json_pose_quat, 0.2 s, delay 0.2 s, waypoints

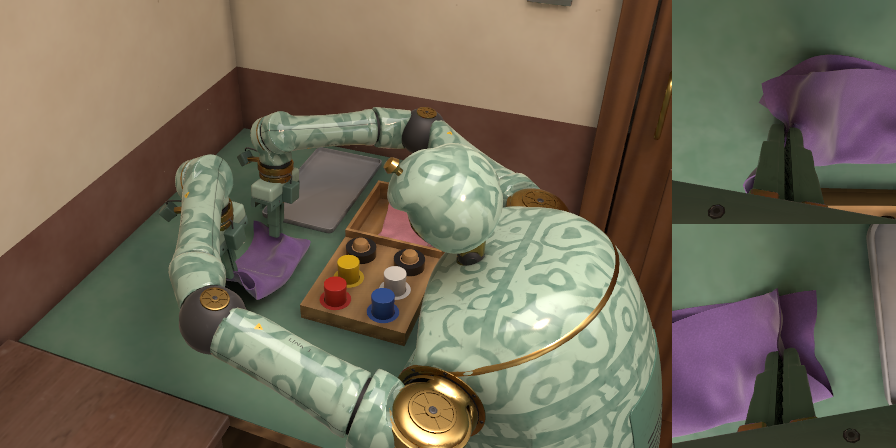R 656 -200 46, 0 13 -99, 2 -99 -13, 2. L 638 -14 87, -1 -13 -99, 1 -99 13, 3. Base. Camera -38 807 955, 39 -70 -59, -88 -47 -3
{"right": {"position": [0.656, -0.200, 0.046], "rotation": [0.063, -0.998, -0.009, -0.002], "gripper": 0.002}, "left": {"position": [0.638, -0.014, 0.087], "rotation": [0.065, 0.998, 0.005, -0.007], "gripper": 0.003}, "base": [0.000, 0.000, 0.000]}

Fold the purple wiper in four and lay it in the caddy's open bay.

{"right": {"position": [0.655, -0.198, 0.024], "rotation": [0.062, -0.998, -0.009, -0.003], "gripper": 0.004}, "left": {"position": [0.637, -0.014, 0.088], "gripper": 0.000}, "base": [0.000, 0.000, -0.001]}
